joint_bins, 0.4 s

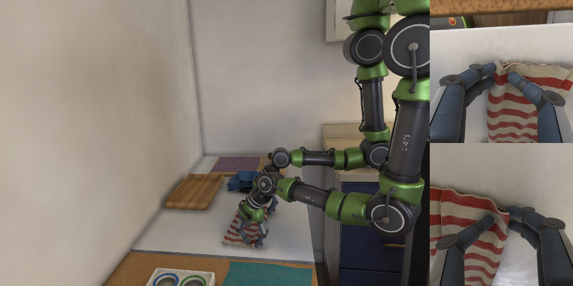R joints -1 -15 108 7 -54 169, 436 -203 18, 0 0 -100, -98 -18 0, 19, tips 0 -19 145, 12 17 146, -12 16 146. L joints -31 -2 96 -17 -57 -153, 467 18 18, 0 0 -100, 99 -15 0, 17, tips 0 18 145, 12 -16 147, -12 -16 147. Torso joints 687. Base. Camera 355 928 644, 22 -94 -27, -97 -21 -9

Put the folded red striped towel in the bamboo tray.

127 131 125 127 128 129 13 128 133 128 128 124 128 128 124 128 129 131 125 129 129 127 7 128 125 129 128 133 128 128 133 128 128 128 128 128
